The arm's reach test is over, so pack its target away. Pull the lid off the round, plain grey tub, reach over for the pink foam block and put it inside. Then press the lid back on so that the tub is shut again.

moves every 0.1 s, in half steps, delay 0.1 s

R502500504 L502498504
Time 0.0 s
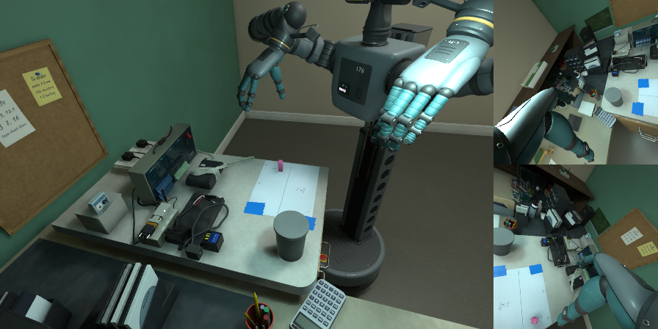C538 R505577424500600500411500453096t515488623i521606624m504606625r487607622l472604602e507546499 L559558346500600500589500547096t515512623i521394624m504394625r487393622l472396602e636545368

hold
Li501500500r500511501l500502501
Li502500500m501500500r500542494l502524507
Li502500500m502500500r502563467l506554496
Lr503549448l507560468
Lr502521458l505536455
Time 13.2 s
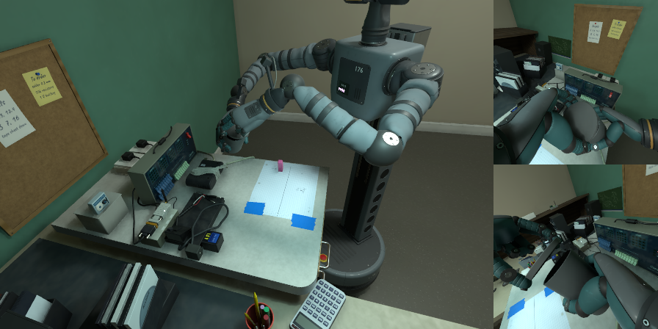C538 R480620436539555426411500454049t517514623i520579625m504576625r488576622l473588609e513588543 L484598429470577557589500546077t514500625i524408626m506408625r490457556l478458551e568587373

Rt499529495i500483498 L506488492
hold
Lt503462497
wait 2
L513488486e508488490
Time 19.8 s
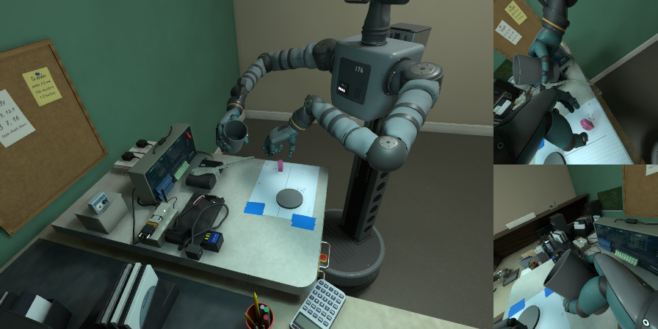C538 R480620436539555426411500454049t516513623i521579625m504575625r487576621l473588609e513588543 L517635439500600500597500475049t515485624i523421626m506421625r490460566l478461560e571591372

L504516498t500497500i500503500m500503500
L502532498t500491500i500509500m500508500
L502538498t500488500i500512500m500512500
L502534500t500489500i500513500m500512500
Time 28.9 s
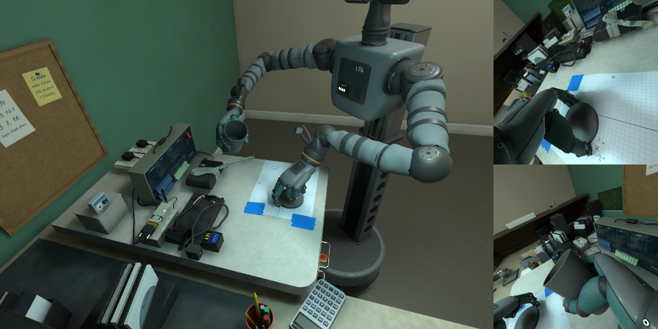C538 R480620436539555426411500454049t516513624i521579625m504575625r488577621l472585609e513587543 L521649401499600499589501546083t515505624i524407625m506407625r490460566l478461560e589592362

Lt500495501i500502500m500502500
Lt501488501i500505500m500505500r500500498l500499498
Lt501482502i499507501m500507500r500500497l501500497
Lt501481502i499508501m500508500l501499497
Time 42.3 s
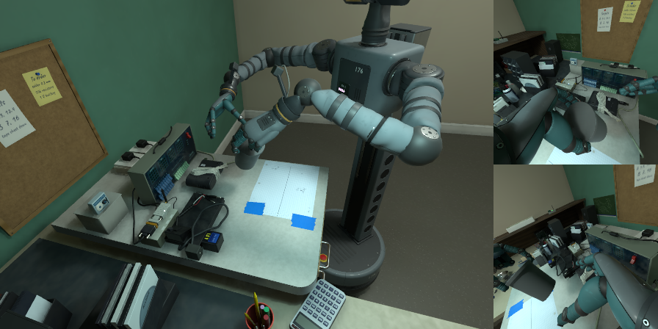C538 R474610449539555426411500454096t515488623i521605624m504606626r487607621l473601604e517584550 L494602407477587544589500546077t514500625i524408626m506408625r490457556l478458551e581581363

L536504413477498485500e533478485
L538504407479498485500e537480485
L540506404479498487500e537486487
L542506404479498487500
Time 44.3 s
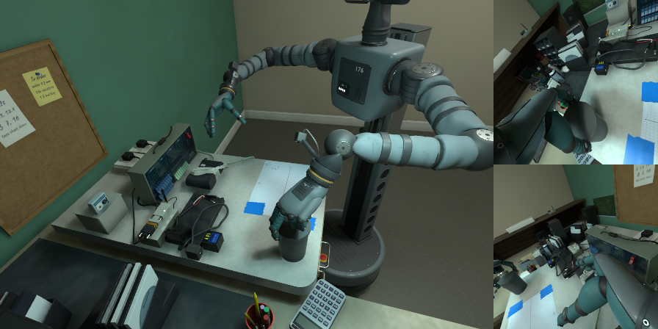C538 R473610449539555426411500454096t515488623i521605624m504606626r487607621l473601604e517584550 L516625353501600503586498550077t515500625i524408626m506408625r490457556l478458551e604580357

hold
R502500502
hold
hold
hold
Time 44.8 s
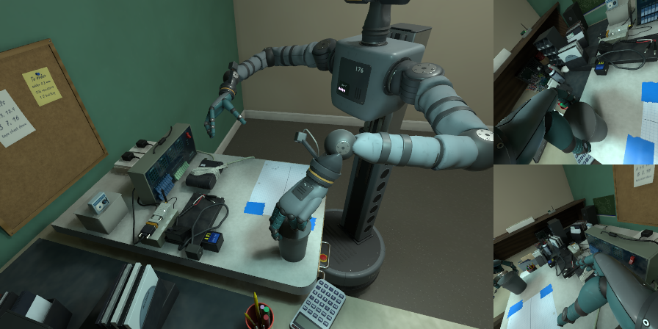C538 R473610450539555426411500454096t515488623i521605624m504606626r487607621l473601604e517584550 L516625353501600503586498550078t514501625i524408626m506408625r490457556l478458551e604580357

Lt501481501i499509501m500510500
L502498500t501500500i500501500m500501500
Lt500501500i500499500m500499500
Lt500501500i500498500m500498500
Lt500501500i500498500m500498500
L502496502t500501500i500498500m500497500
L502480502t500507499i500492500m500490500r500502504l500501501
L502462502t500507499i499492500m500489500r500501504l500502505
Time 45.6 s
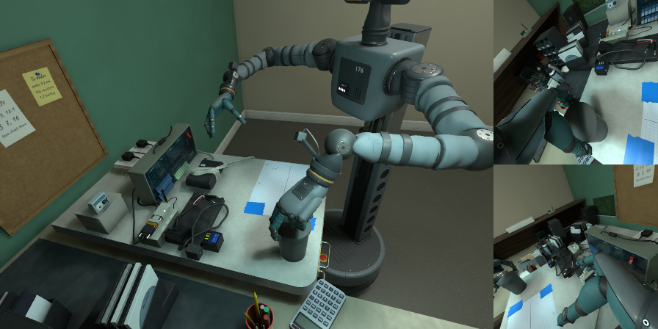C538 R473610450539555426411500454096t515488623i521605624m504606626r487607621l473601604e517584550 L516625353501600503586497550086t514505624i524404626m506404625r490457556l478458551e604580357

L502444500i499493499r500502507l500501504
L502430500t501502500i500496499
L502424500r500501505l500500502
Re496500496 L502428502r500500502e484470501
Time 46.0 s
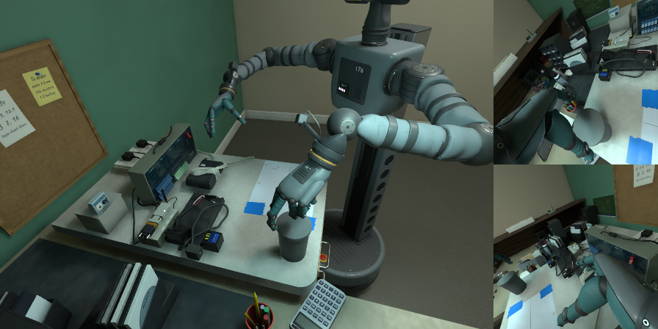C538 R473610450539555426411500454096t515488623i521605624m504606626r487607621l473601604e518584550 L516611353501600503586498550096t515512623i524395625m506394625r490460563l478460555e603577357

L502442502r500500502
L502460502l501500502
L502480502
hold
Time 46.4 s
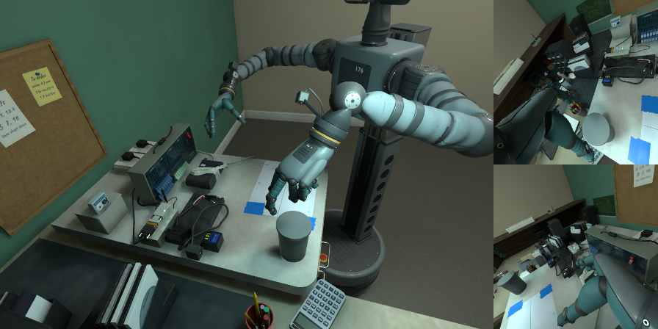C538 R473610450539555426411500454096t515488623i521605624m504606626r487607621l473601604e517583550 L516600353501600503586498550096t515512623i524394624m506394625r490460566l478460558e601572357

L502500500l500500501
Ll500501501
hold
hold
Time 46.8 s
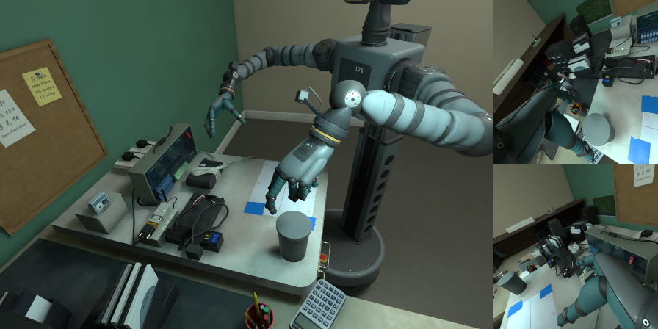C538 R473610450539555426411500454096t515488623i521605624m504606626r487607621l473601604e517583550 L516600353501600503586497550096t515512623i524394624m506394625r490460566l479461559e601572357

L502500502
hold
hold
hold
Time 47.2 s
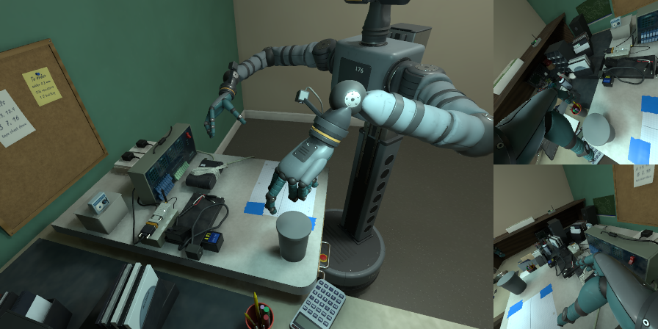C538 R473610450539555426411500454096t515488623i521605624m504606626r487607621l473601604e517583550 L516600353501600503586497550096t515512623i524394624m506394625r490460566l479461559e601572357

done
